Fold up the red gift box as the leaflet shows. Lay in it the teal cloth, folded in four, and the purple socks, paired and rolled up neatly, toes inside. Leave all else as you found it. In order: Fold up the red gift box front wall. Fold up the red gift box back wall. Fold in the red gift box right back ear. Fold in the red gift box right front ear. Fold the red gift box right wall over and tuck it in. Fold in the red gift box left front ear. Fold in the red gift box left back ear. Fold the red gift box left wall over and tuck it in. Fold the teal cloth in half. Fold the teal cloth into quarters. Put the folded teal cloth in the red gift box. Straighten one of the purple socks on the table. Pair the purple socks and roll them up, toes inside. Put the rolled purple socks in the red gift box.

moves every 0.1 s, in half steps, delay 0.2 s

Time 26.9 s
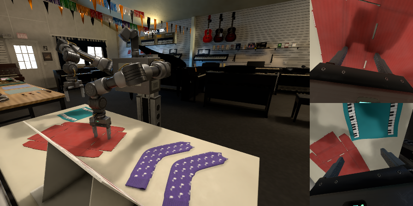C517 R354571508500600500547500589110e323478555 L422613440500600500405500530080e476520427

L521506497500510500500
L520506500500512500500
L518504501500510500500
L517504503500510500500
L516506506500510500500
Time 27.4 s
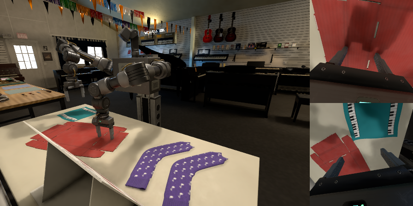C517 R354571508500600500547500589110e323478555 L427613440500600500408500538080e480519425

L516504510500512500500
L516504517500510500500
L513504518502508499500
L510504517
L507506515
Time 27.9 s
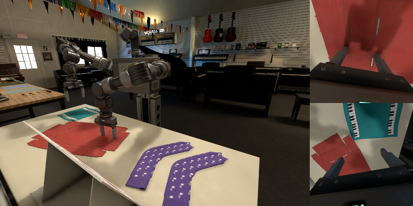C517 R354571507500600500547500589110e323478555 L430613443500600500411500545080e483519424

L505506511500502500500
hold
hold
hold
L501504502
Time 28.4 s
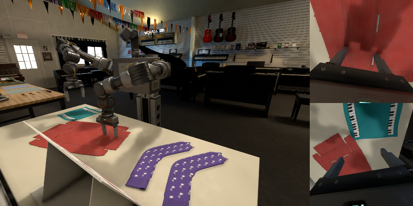C517 R354571508500600500547500589110e323478555 L431613445500600500411500546080e483519424

L503504501
L506504499
L508504499
L512504497
L513506494
L513506494
L513506494
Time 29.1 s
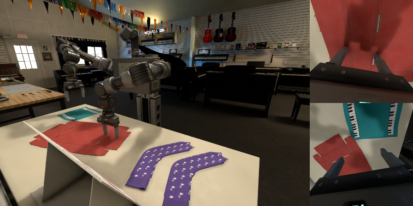C517 R354571508500600500547500589110e323478555 L433613444500600500411500547080e484519424

L513504494
L513504494
L513506494
L513506494
L513504494
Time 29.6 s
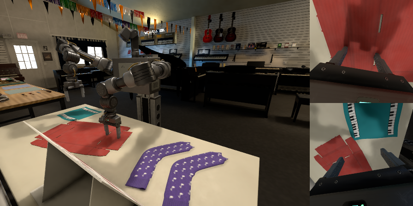C517 R354571508500600500547500589110e323478555 L436613444500600500412500547080e487519423

L514504496
L514504496
L513506494
L511504495
L511504495
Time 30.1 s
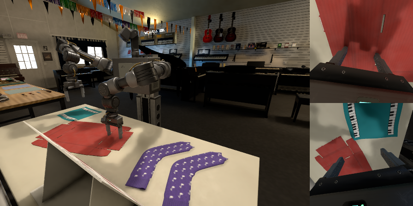C517 R354571508500600500547500589110e323478555 L439613443500600500411500547080e490519422

L509504496
L507506497
L505506498
hold
hold
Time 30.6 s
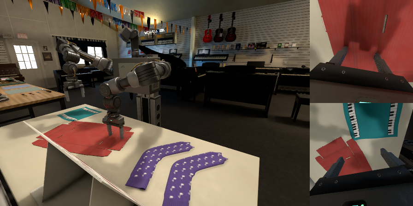C517 R354571508500600500547500589110e323478555 L441613442500600500412500547080e492519421

hold
L499506498 B500500502
R502500495 L497506499 B500500505
R504500489500498500500 L494506501500502500500 B500500510
R509500485500496500500 L491506500 B500500514
R510500482500496500500 L489506500500502500500 B500500517
R509500485500496500500 L486506502500504500500 B500500520
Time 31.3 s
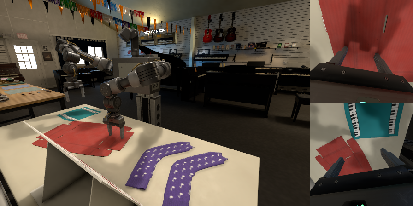C517 R356571505501600500544500590110e324478550 L441613442500600500411500546080e494519422

R508500488 L480506505500506500500 B500500522
R507500490500498500500 L476506504500506500500 B500500522
L471506504500508500500 B500500522
L468506506500508500500 B500500520
R498500501 L468506506500508500500 B500500518
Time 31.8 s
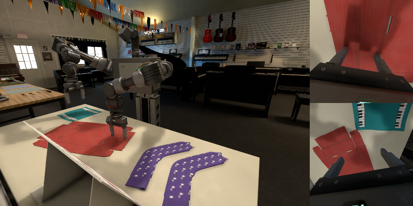C517 R362571494501600500535500594110e327478537 L445613441500600500410500543080e498519426

R495500504 L469506505500506500500 B500500515
R493500508500502500500 L472506506500506500500 B500500511
R492500510500504500500 L474506505500506500500 B500500506
R490500511500504500500 L474506505500506500500
R488500512500504500500 L476506504
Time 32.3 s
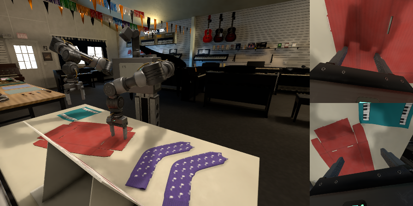C517 R366571489500600500530500595110e327478532 L445613441500600500410500544080e498520429

R492500510 L482504504500504500500
R494502507500502500500 L486504502
L492504501
hold
R500500500
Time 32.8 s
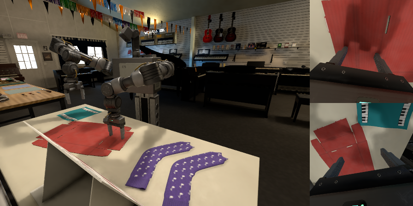C517 R364571491500600500533500594110e325478534 L441613442500600500412500547080e495520430

hold
hold
R497504488 L495486502500492500503e493480503
R495508474 L490470507500482500506e489460505
R493512459 L483462510498472501500e485460507
R491514451 L481468515500466500508e482468508
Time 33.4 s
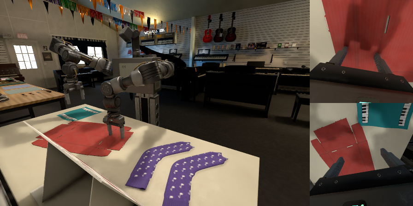C517 R363572489500600500533500594110e326479533 L440610442500600500409500542080e494516430

R492518444 L478480519500462500500e479482507
R491520442 L478492519500460500500e475496509
R494522443 L476500520500460500500e474498510
R495522445 L476502520500460500505e471488513
R497522444 L476498520499460503500e474490512
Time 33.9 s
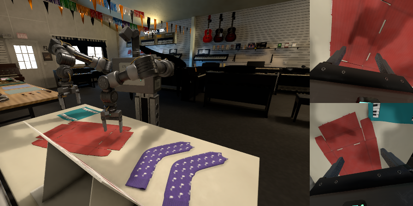C517 R361576476501600500533500594110e330482523 L435606447500600500400500510088e488512432

R499524445 L478500523499460503500e474502512
R504524446 L476500524501460502500
R507526447 L474502525500460500504
R507526447 L473500523500460500500e469504514
R509530448 L473502528500460500500e466490517
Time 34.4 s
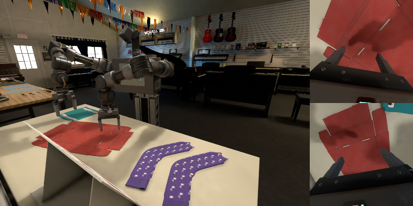C517 R361582462501600500533500594110e335487512 L429606452499600499403499474097e482512435

R513530450 L474500525500462500500e468492517
R516530453 L475502527500462500504e470504516
R521532453 L471502528501460502500e472512515
R524534456 L472504530500460500500e467510519
R528534459498498501500 L469500529498462501500e464502523
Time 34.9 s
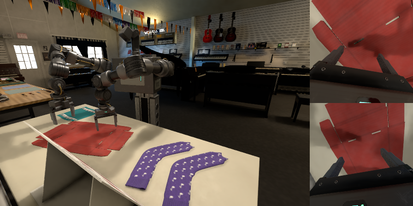C517 R365590449500600500533500594110e343494501 L422607459499600499418499442101e474512439

R529534463498496501500 L468502530498460501504e461494526
R529534463500496500500 L468502532501460502500e465496525
R532536464500496500500 L469504534501460502500
R532538464500494500500 L467504535501460502500
R533538465498494501500 L467504535500460500504
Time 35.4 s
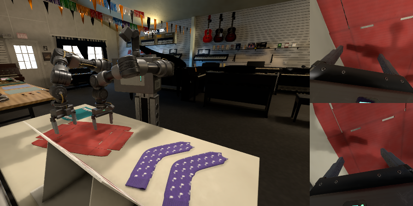C517 R372599439500600500531499595110e353501491 L414607467499600499443498418105e465513445

R531534471498496501500 L467504533500464500500
R528530474500496500500 L472504530498468501500
R524524480500496500500 L478504523498474501500
R518518485 L484502518500482500500
L492502510
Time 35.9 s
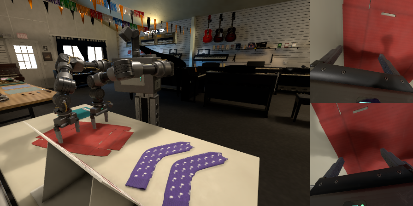C517 R379607432500600501526499596110e363509485 L406608475499600498470498405109e457517452

R503502497
L500500500500500500500
hold
hold
R500506500500498500500 L500506500
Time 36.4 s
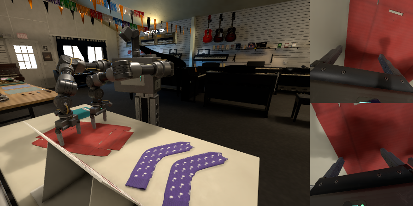C517 R380609431500600500526500597110e364510484 L405608476500600498474498403109e456517453

R498514501 L499512503501498502500
R500520500 L497516503
R500518500500498500500 L498516501
L498510501
R500502500
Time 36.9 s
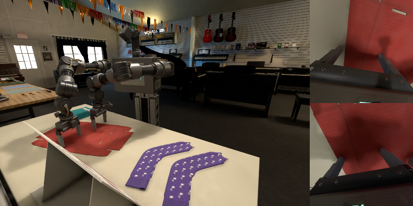C517 R380612431500600500525500597110e364512484 L405611476499600498475498403109e456520453

hold
R501500502
hold
hold
R500502500
R500508500
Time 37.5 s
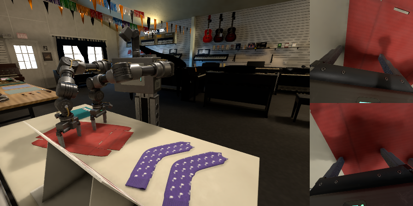C517 R380612431500600500524500597110e364513484 L404612476499600498475498403109e456520453

R500514500
R500516500
R500520500
R500522500
R500524500
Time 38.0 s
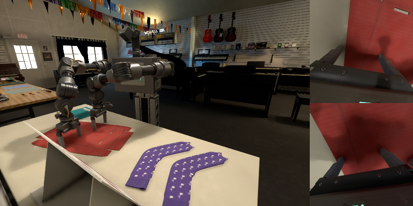C517 R380613431500600500524500597110e365513483 L405611477499600498475498403109e456520453

hold
hold
R500526500
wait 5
L498504496
L498506496
L498508496
hold
L497506497
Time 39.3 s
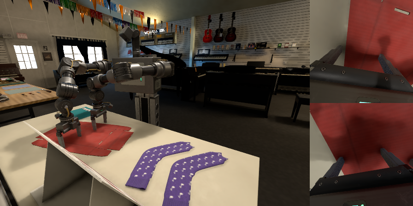C517 R380613431500600500524500597110e365514483 L405612477499600498475498403109e455520453

L497506497
L498508496
hold
L498506496
L498502496
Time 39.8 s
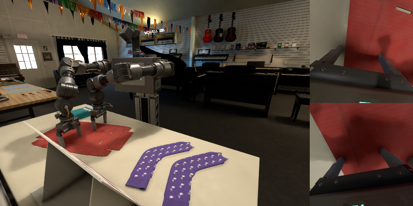C517 R380613431500600500524500597110e365514483 L405613477499600498475498403109e455521453

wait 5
L498502495
L497504493499500498500
L497504493
L497504493
hold
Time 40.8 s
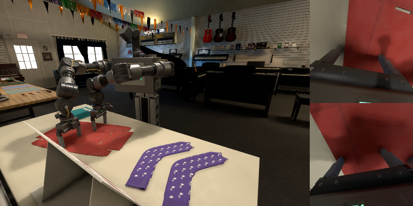C517 R380613431500600500524500597110e365514483 L404613476500600498475498403109e455521453

hold
hold
L497504493
L496504491
L496504491
L498504490
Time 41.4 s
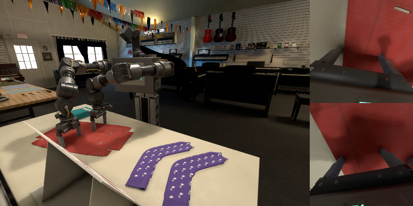C517 R380613431500600500524500597110e365514483 L404613476500600498475498403109e455521453

L498504490
L497504488
hold
L497504488
hold
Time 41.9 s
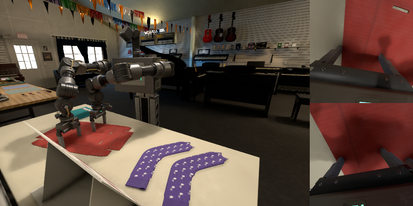C517 R380613431500600500524500597110e365514483 L404613475500600498475498403110e455521453

hold
L497502488
R500528500 L497498488
L496494486
L496490486
L496490486
L494488487
L494486487
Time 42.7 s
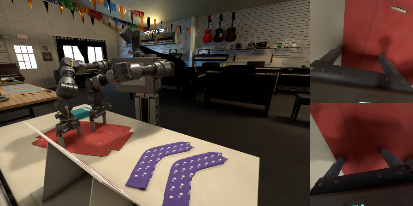C517 R380613431500600500525500597110e365514483 L404612475500600498475498403110e455520453

L493484485e499472503
R501528502500500500500 L495484485e501466502
L495484485e501470502
L494486487e499482503
R501528502 L497488493
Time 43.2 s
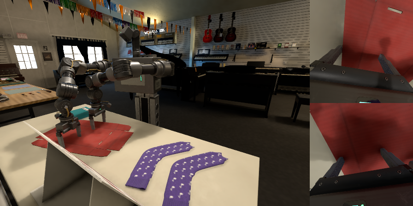C517 R380613431500600500525500597109e365514483 L404608473500600497475497403109e455515453

hold
L498500496
hold
hold
hold
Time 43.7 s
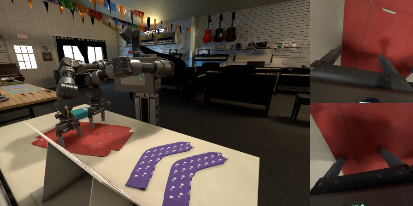C517 R380613431500600500525500597109e365514483 L403606472499600497475497403109e456513453

hold
hold
L498504495
L495504494
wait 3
R501522502 L498504501
R503518501e498518501 L497504503
R506514495502500499500e503520497 L493506510500500500500
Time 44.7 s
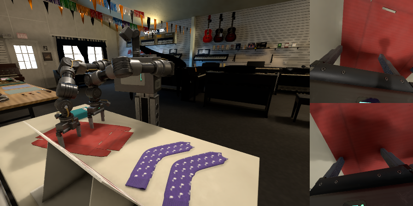C517 R380613431500600500525500597109e365514483 L403606472499600497475497403109e455513453

R509512487e516522493 L493508514
R513512476502500499500 L491510515
R514512474 L494514511
R514512472504500498500 L493514508
R512512473 L491518509498500501500
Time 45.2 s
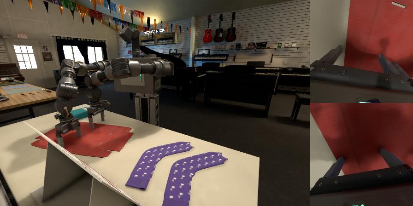C517 R382613427500600500525500597109e369516482 L401608475499600497475497403109e453515456

R509514476 L492518506
R508516483 L492516501
R505520491e531532490 L495512498
R505524496e521534493 L497510497
Re515526493
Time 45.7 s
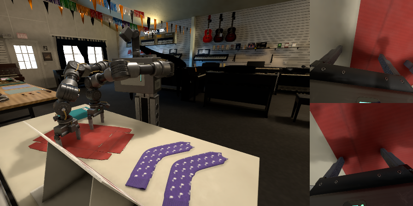C517 R383613422500600500525500597109e376520479 L400612477499600496475496403109e451517458

R503526501 L499508498
hold
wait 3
L499502494
hold
L498502495
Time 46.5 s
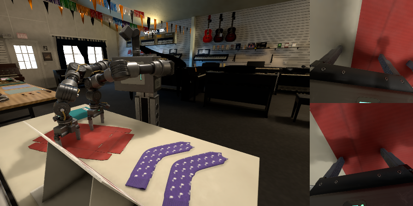C517 R383613422500600500526500597109e377521479 L400612477499600496475496403109e451518458

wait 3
R505524502 L503500497
R509524505504500498500 L505498498
R514524507504502498500 L511494500
R519524509 L514492502
R524524513504504498500 L519490503
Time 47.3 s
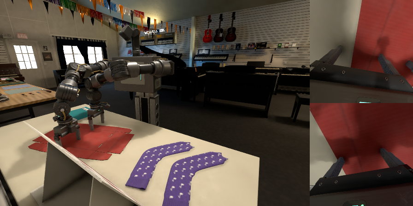C517 R383613422500600500526500597109e377521479 L400612477499600496475496403109e452517457

R524524513504504498500 L521490502
R522524514505504498500 L520494500
R522524514505504498500 L518498501502502499500
R522524514505504498500 L520500500
R523524516504504498500 L522500501502504499500
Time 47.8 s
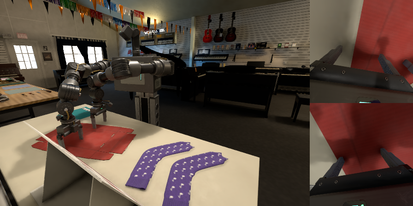C517 R387613423499600500529500596110e376520479 L405609478499600496475496403109e455515454

R523524516505504498500 L522502501500506500500
R520524515505506498500 L522502499500506500500
R522524514 L521502497500504500500
R522524514504504498500 L521500497502504499500
R523524516504504498500 L521500497502506499500
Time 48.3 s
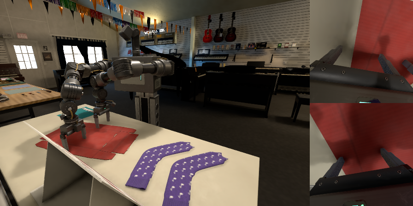C517 R390613425499600500532500595110e375520479 L410609479499600496471496404109e458515451

R523524516505504498500 L521502497
R522524514505504498500 L521502497500504500500
R522524514504504498500 L521502497500504500500
R523524516504504498500 L522502495500506500500
R522524514505504498500 L522502495
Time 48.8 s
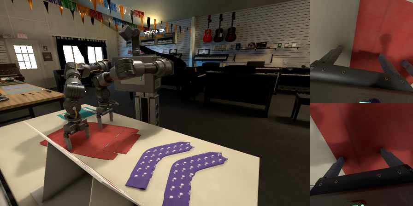C517 R394613427499600500535500594110e374520480 L416609479499600497467497406109e461515448

R522524514505504498500 L520502495502504499500
R522524514504504498500 L520502495502504499500
R522522514504504498500 L520502495502504499500
R518524511 L517502494500504500500
R516522510505502498500 L514500496
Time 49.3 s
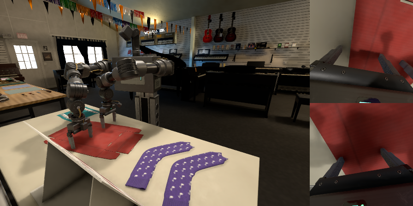C517 R397613429499600500538500592109e374520480 L421610478499600497464497407109e465515445

R514522511 L509500496500502500500
R513522509504502498500
L501502497
hold
hold
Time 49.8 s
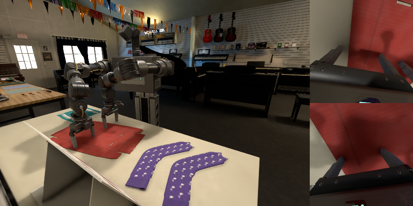C517 R399613430499600500540500592110e374520480 L424609477499600497462497408109e467515444

hold
hold
L502500499
hold
L502500499
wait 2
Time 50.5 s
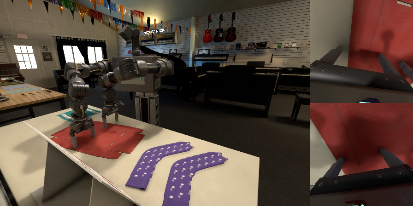C517 R399613430499600500540500592110e374520480 L424609478499600497462497408109e467515444

hold
R507518506 L497502497
R507512506
R504504505 L495504498
R503496501 L494504496500498500500
R501492493505496496500 L492504497
R500490485503492497500 L493504499500498500500e494496505
